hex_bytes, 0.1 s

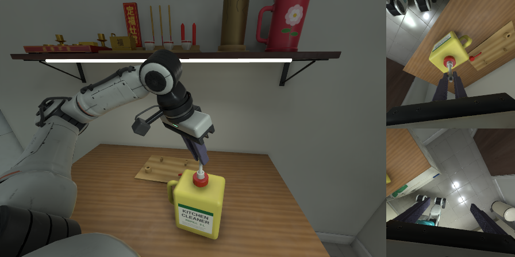R 415 177 -72, 0 100 0, 68 0 -73, 128. L 23 251 344, 30 91 29, -70 0 72, 17. Base. Head 47 25. Camera 1329, 0 42 91, 100 0 0

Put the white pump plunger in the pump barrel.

80080080080080080000081E802843800800800FFF800800800800800
